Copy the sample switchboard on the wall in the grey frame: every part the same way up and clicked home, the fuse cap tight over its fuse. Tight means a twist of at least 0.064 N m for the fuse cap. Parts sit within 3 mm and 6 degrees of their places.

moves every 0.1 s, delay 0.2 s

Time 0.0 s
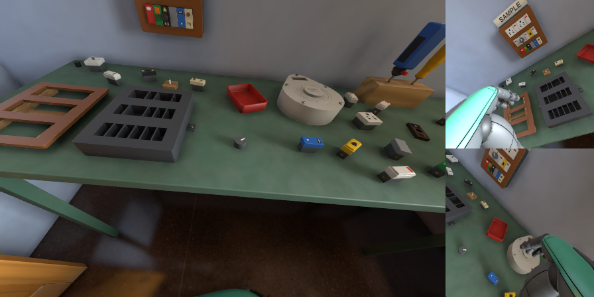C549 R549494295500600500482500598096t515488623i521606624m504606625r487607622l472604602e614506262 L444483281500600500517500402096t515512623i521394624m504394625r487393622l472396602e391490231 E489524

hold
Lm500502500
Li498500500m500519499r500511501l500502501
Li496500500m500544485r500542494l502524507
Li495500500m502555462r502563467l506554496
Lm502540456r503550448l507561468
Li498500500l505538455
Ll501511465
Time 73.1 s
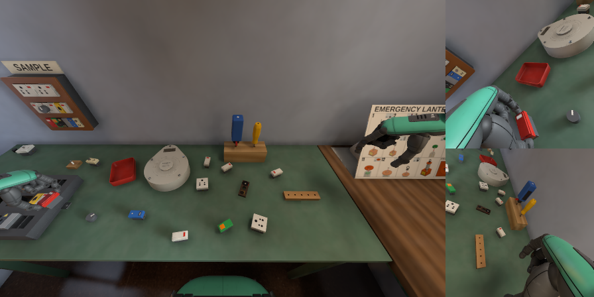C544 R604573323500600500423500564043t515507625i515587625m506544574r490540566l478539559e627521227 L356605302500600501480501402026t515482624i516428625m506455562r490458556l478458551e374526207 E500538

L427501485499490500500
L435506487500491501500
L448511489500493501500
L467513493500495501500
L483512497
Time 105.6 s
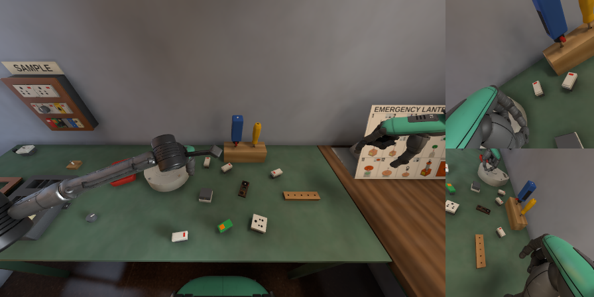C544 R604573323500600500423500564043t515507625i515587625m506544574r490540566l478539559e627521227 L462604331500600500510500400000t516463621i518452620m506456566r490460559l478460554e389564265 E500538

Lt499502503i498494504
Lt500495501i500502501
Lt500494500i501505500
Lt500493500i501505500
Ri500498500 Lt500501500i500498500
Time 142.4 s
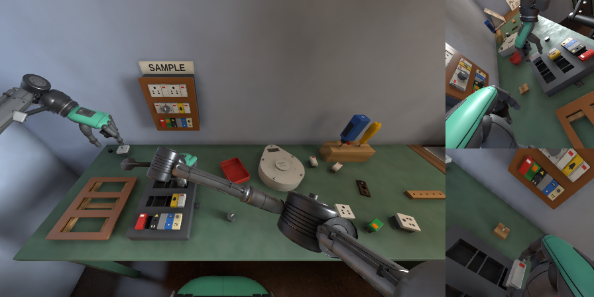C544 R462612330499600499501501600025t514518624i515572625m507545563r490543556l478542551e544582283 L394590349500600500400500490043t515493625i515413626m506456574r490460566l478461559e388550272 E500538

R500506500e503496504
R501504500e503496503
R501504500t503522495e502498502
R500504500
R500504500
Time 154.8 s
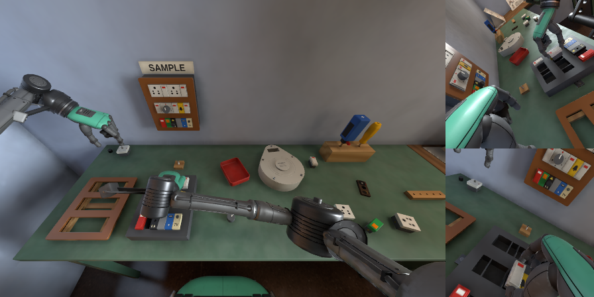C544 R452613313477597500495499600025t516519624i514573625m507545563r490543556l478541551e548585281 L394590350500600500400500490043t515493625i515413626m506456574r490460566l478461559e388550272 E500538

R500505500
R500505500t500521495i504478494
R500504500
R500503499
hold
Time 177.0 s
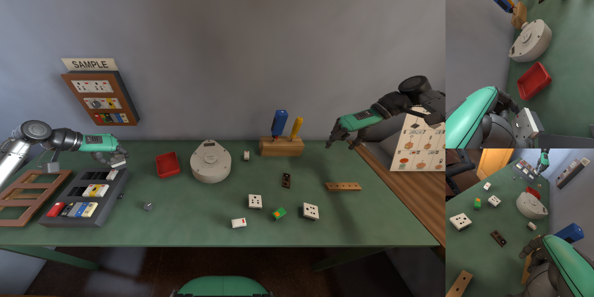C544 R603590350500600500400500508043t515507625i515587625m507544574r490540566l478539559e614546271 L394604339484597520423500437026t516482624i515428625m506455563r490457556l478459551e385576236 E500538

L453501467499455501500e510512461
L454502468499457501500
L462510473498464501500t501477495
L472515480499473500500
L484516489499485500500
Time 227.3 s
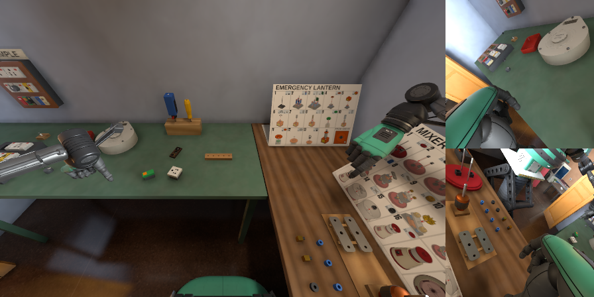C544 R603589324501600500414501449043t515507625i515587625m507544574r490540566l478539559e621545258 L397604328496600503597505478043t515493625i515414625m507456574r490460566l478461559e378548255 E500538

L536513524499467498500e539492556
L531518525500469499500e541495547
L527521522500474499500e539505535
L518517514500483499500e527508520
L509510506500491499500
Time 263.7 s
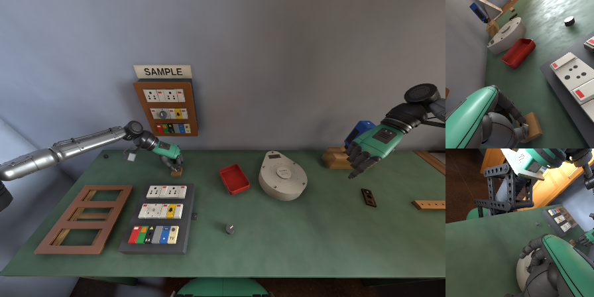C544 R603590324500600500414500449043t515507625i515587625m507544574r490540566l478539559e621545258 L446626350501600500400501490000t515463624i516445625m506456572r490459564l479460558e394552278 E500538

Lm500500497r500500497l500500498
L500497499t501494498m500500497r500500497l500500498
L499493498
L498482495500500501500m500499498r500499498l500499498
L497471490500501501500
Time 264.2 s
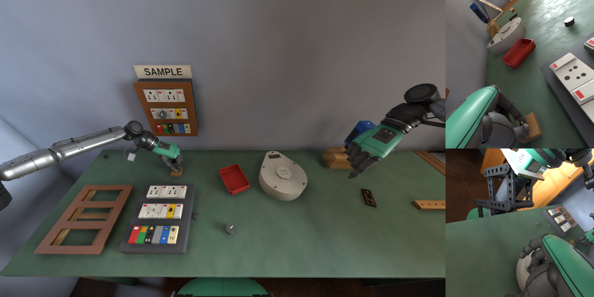C544 R603590324500600500414500449043t515507625i515587625m507544574r490540566l478539559e621545258 L445625350501600500400501490000t515462624i516445626m507456568r490460560l479460555e394551277 E500538

L497463478500503500500e480480483
L497461466500506500500
L497468454500510500500
L497478446500513500500
L498489442499514500500
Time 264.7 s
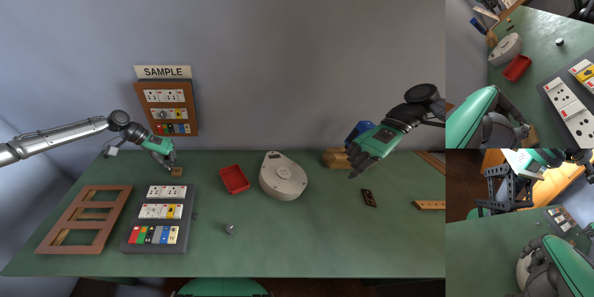C544 R603590324500600500414500449043t515507625i515587625m507544574r490540566l478539559e621545258 L444607334500600501400500501000t515462624i516445626m507455567r490459559l478459554e383543267 E500538

L499496441499515500500
L499500441499515500500
L499501441499515500500
L500502442498515500500
L500503446498514500500
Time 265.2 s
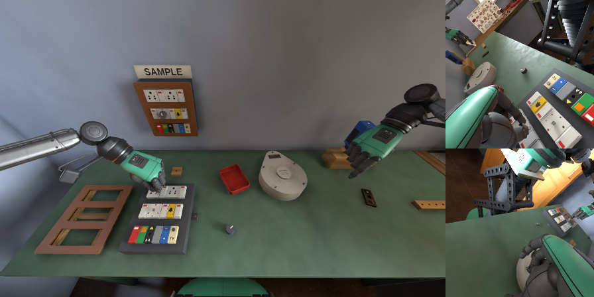C544 R603590324500600500414500449043t515507625i515587625m507544574r490540566l478539559e621545258 L444605306499600502403499524000t515462624i516445626m507455567r490459559l478459554e375540249 E500538

L500509456499511500500
L499514468499508499500
L500514482499505499500
L500511493
hold
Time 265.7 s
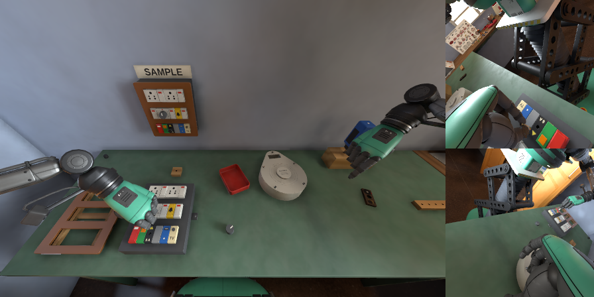C544 R603590324500600500414500449043t515507625i515587625m507544574r490540566l478539559e621545258 L445610286500600501409500541000t515462624i516445626m507455567r490459559l478459554e372539240 E500538

L500502500
hold
Lt502493499r500499500
hold
L499501499
L498502499499500500500
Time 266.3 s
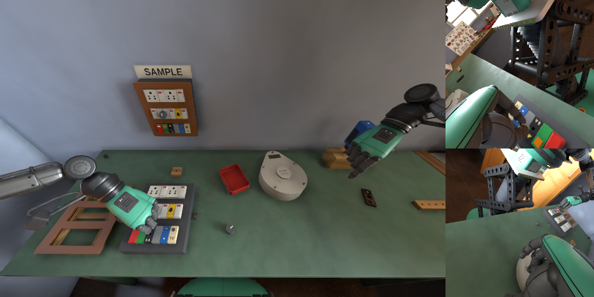C544 R603590324500600500414500449043t515507625i515587625m507544574r490540566l478539559e621545258 L445611286500600501409500541000t515462625i516445626m507455567r490459559l478459554e372539240 E500538

L498502499
L499502499499500499500
hold
hold
hold
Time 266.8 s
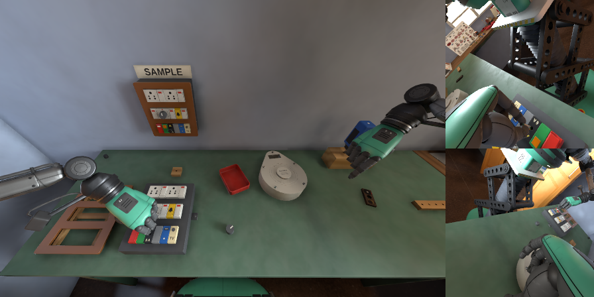C544 R603590324500600500414500449043t515507625i515587625m507544574r490540566l478539559e621545258 L444612285501600499409501541000t515462625i516445626m507455567r490458559l478459554e372539240 E500538

L500501500501500501500
L500502500502500502500
L500502499
L500503500
L500503500
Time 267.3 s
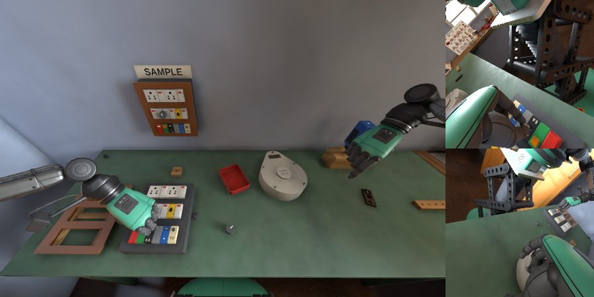C544 R603590324500600500414500449043t515507625i515587625m507544574r490540566l478539559e621545258 L444613285499600501409499541000t515462625i516445626m507455567r490458559l478459554e372539239 E500538

L500502500
L500501500
hold
hold
L500502500
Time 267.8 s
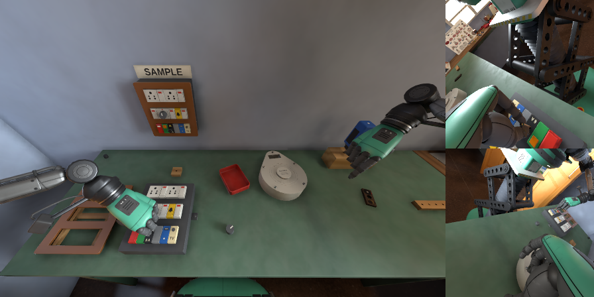C544 R603590324500600500414500449043t515507625i515587625m507544574r490540566l478539559e621545258 L444614285499600501409499541000t515462625i516445626m507455567r490458559l478459554e372540240 E500538

L500504500
L500505500
L500506500
L500505500
L499504500501500500500
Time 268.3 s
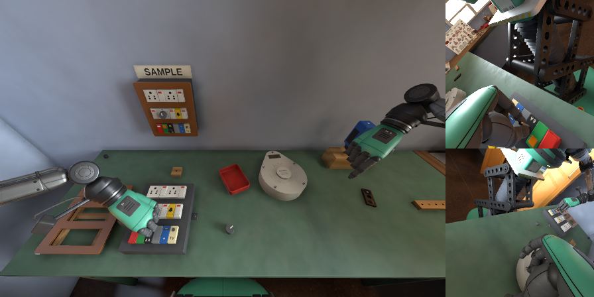C544 R603590324500600500414500449043t515507625i515587625m507544574r490540566l478539559e621545258 L444616285499600501409499541000t516462625i516445626m507455567r490458559l478459554e372540240 E500538

L499502500
hold
hold
L500501500
Lt501495498i501505498
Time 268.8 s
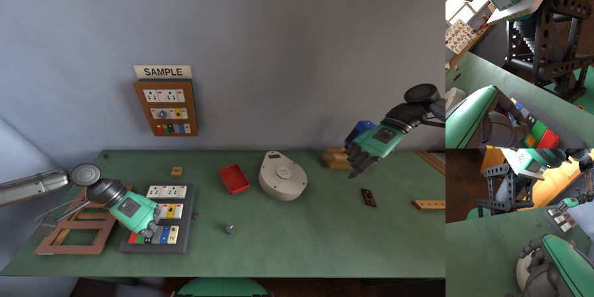C544 R603590324500600500414500449043t515507625i515587625m507544574r490540566l478539559e621545258 L444617286499600502409499541000t516462625i516445626m507455567r490458559l478459554e372540240 E500538

Lt500498499i500502499
Lt500501500i500499500
Lt500501500i500499500
Lt500502500i500498500
Lt500503500i500498500
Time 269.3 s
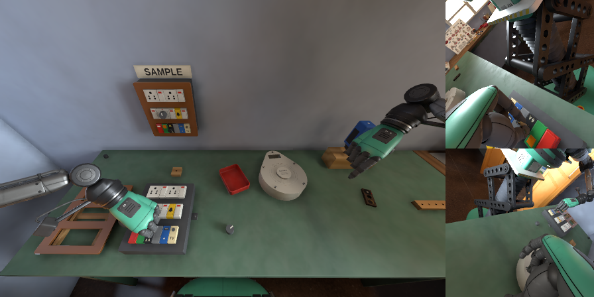C544 R603590324500600500414500449043t515507625i515587625m507544574r490540566l478539559e621545258 L444617285499600502409499541000t516463625i516444626m507455567r490458559l478459554e372540240 E500538

Lt500506500i499495500m500500501r500500501l500500501
Lt500510500i499490500m500501503r500500502l500500502
Li499490500m500501504r500500503l500500503
Lm500501505r500500503l500500502
Li500498500l500500502
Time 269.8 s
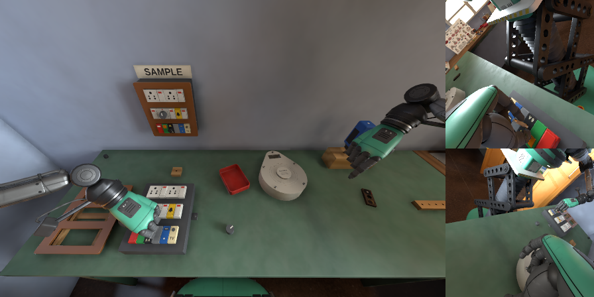C544 R603590324500600500414500449043t515507625i515587625m507544574r490540566l478539559e621545258 L444617285499600502409499541012t515472625i515435626m507456569r490458561l478459555e372540240 E500538

Lr500500502
Lm500500502r500500502l500500501
Ll500500501
Lr500501501
Lr500501501
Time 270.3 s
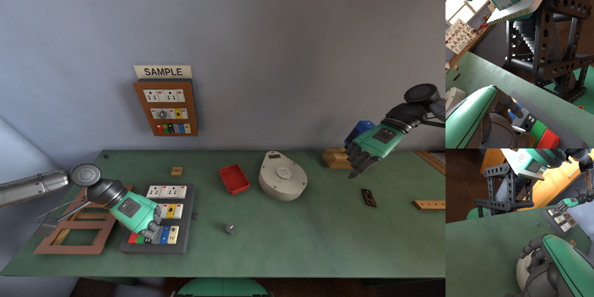C544 R603590324500600500414500449043t515507625i515587625m507544574r490540566l478539559e621545258 L444617285499600502409499541015t515474625i515432626m507457574r490458564l478459558e372540240 E500538

Ll501501501
L500497500r500501501l501502502
L500493500l501501501
L500487500
L500482499
L500484499
L500490500
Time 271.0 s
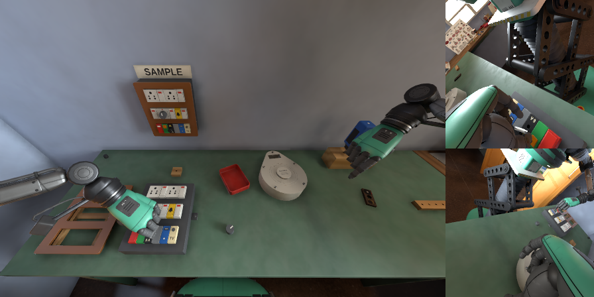C544 R603590324500600500414500449043t515507625i515587625m507544574r490540566l478539559e621545258 L444613285499600502409499541015t515474625i515432626m507457574r490460566l479461559e372539239 E500538

L500496500
hold
hold
Lt500501500i500498500
Lt499509501i499489501
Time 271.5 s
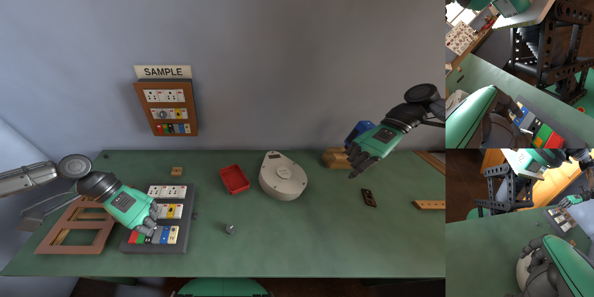C544 R603590324500600500414500449043t515507625i515587625m507544574r490540566l478539559e621545258 L444609285499600502409499541015t515474625i515432626m507457574r490460566l479461559e372538238 E500538

Lt499522501i499476501
Lt500531499i500471499
L500499500t501529497i501474497
hold
Lt500508498
hold
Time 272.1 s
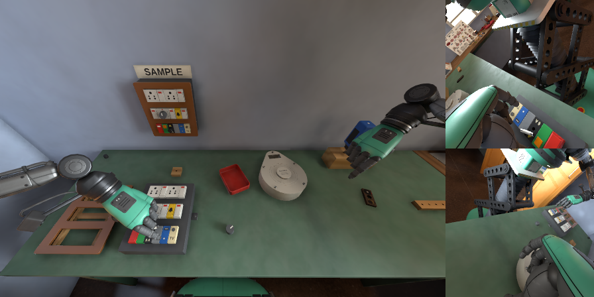C544 R603590324500600500414500449043t515507625i515587625m507544574r490540566l478539559e621545258 L444609285499600502409499541066t515508624i515398625m507457574r490460566l479461559e372538238 E500538

hold
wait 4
L500500500499501500500t500497501i500503501
L500499501499502501500t500489502i500512502
L502498502498505502500t500485501i500517499
L505499505493512504500t500487499i500514496e508503533
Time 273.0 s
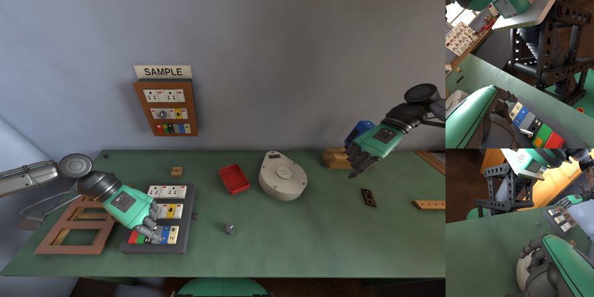C544 R603590324500600500414500449043t515507625i515587625m507544574r490540566l478539559e621545258 L444609286499600501410499543066t515509624i515399625m507457574r490460566l479461559e372539239 E500538

L509500508488520507500t500491495i500511489e516508553
L512500512486527511500t500491489i501511484
L515501512484532514500t501489484i501510488
L515499511486531516500t501490487i501510494
L513500508490526515500t501489492i501509498
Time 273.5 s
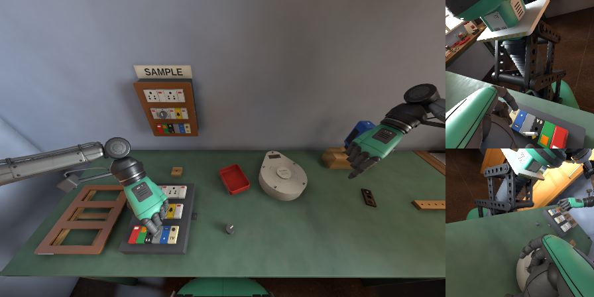C544 R603590324501600500414501449043t515507625i515587625m507544574r490540566l478539559e621545258 L448609289482597484432499574033t516488614i516423609m507457574r490460566l479461559e383544266 E500538

L508500504494517510500t500490497i500506499
L504500502497509505500t501489499i501505500
Lt500499500i500501500
Li500503499m500500498r500499498l500500498
Lt500503500i500502500m499500500r499500500l500501500
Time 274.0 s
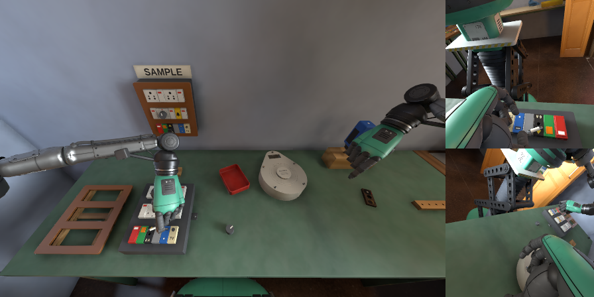C544 R603590324500600500414500449043t515507625i515587625m507544574r490540566l478539559e621545258 L451609292462590481455500589014t517473606i517433608m507457574r490460566l479461559e396547281 E500538

Lt500497500r500500501l500500501
Lm500500501r500500501l500500501
Lt500495500
L500500500500501500500t500499499i500503499m500500499r500500499l500500499
L500501500t500497500i500503500m500500501r499500500l501500500
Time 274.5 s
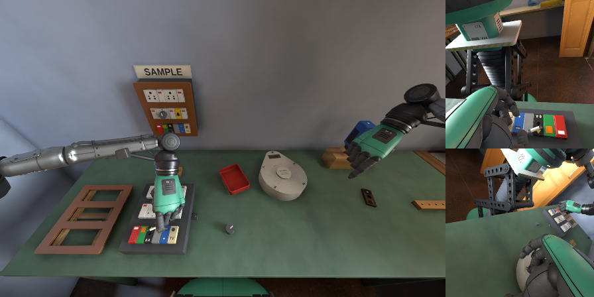C544 R603590324500600500414500449043t515507625i515587625m507544574r490540566l478539559e621545258 L451609292462591481455500589012t517473607i517434608m506457574r490460566l479461560e396547281 E500538

L500504499500502500500t500497500m500500501r500500501
L498509498500502500500t500499500i500501500m500499500r500500499
L496514497500502500500i500501500m500499500r501500500e502502501
L495518497500502500500i500502500
L495520498t501498499i501503499m500500498r500500498l500500498
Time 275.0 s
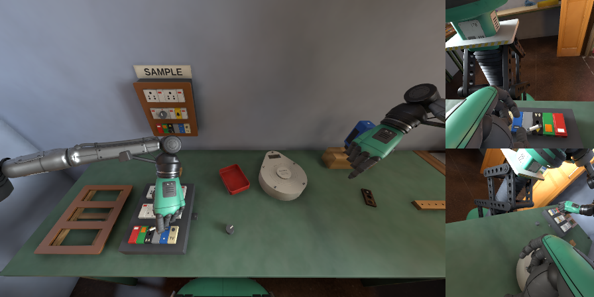C544 R603590324500600500414500449043t515507625i515587625m507544574r490540566l478539559e621545258 L450613291461590482458500591008t517470606i518437608m506456574r490460566l479461559e396548281 E500538

L494519497t501500500i500501500m500500501r499500500l499500500
L495517498t500498500i500499500m500500501l500500501
L496512498t500499501l500500501
L498507499
hold
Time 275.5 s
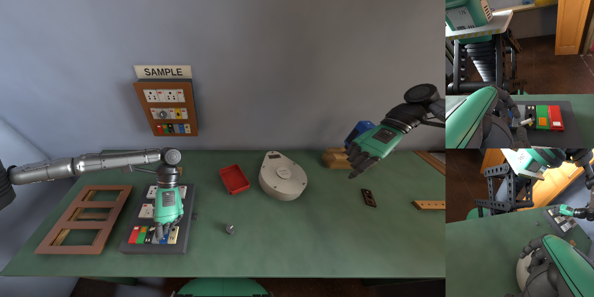C544 R603590324500600500414500449043t515507625i515587625m507544574r490540566l478539559e621545258 L448622290461590482459500591007t518469606i518438608m506456574r490460566l479461560e396551280 E500538

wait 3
L500501500
L500502500
hold
hold
L499500499
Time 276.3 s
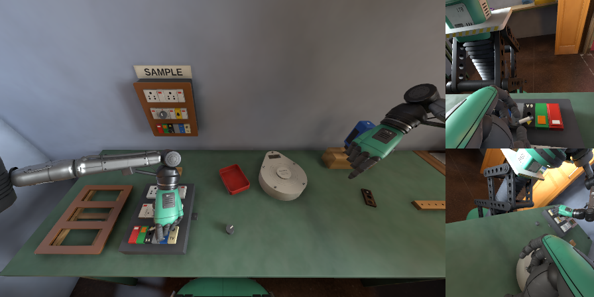C544 R603590324500600500414500449043t515507625i515587625m507544574r490540566l478539559e621545258 L448623290461591483459500591006t518468607i518438607m506456574r490460566l478461560e396551280 E500538

L499499499r501500501
L499499498
hold
L500500498500499500500
L500501499
Lr499500500
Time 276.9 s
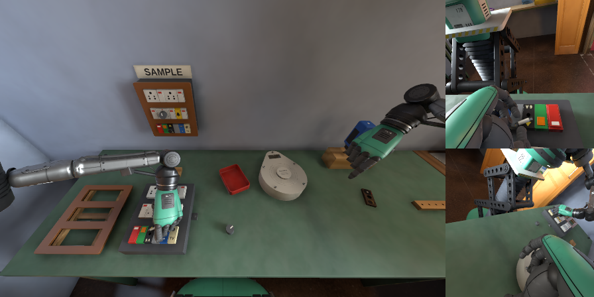C544 R603590324500600500414500449043t515507625i515587625m507544574r490540566l478539559e621545258 L447623289461591483459500591007t518468607i518437608m506456574r491460567l479461560e396551280 E500538

hold
Lr499500499
hold
Lt500497500i500502501
Lt500495500i500505501
Li500505500
Lt500502500i501505500
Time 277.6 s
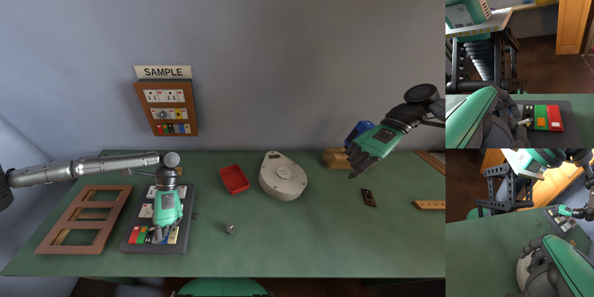C544 R603590324500600500414500449043t515507625i515587625m507544574r490540566l478539559e621545258 L447623289462591482458500591004t518466607i518439608m506456574r490460566l478461559e396551280 E500538

Li501505500
Li501505500
Li500505500
Lt500498499i500501499
Lt500495498i500502498m500500498r500499498l501500498
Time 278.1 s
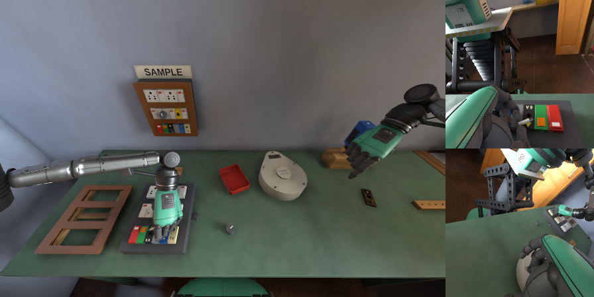C544 R603590324500600500414500449043t515507625i515587625m507544574r490540566l478539559e621545258 L447623289461591482458500591002t518468607i519447608m506456574r490460566l478461559e396551280 E500538

Lt500494498i500502498m500500497r501500497l501500497
Lm500500497
Lt500498499i500501500m500500497r500500497l500500497
Lm500500497r500500497
Lm500500497l500499498
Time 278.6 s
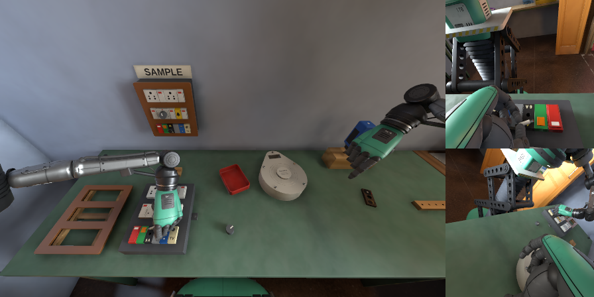C544 R603590324500600500414500449043t515507625i515587625m507544574r490540566l478539559e621545258 L447623289462591482458500591000t518465606i519448607m507456571r490460563l479461556e396551279 E500538

Lt500497499i500502499m500500497r500499498
Ll500499499
Lt500498500
hold
Lm500500501l500500501
